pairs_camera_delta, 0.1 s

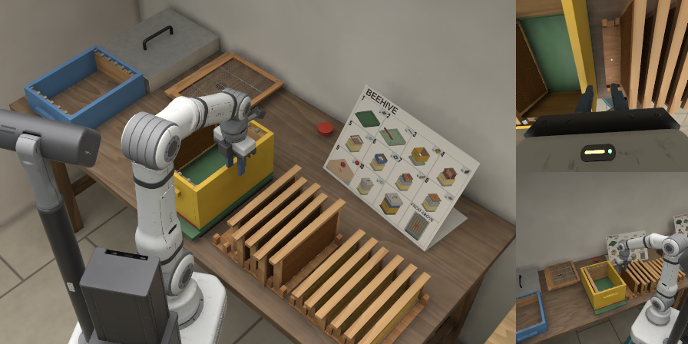R -61 -14 1828, -1 68 74, 73 51 -46, 32. Base. Camera 1552, 0 -68 -73

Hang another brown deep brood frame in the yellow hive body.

position x=+34 y=+40 z=-20 rotation rx=-0.4 ry=+0.2 rz=-0.2
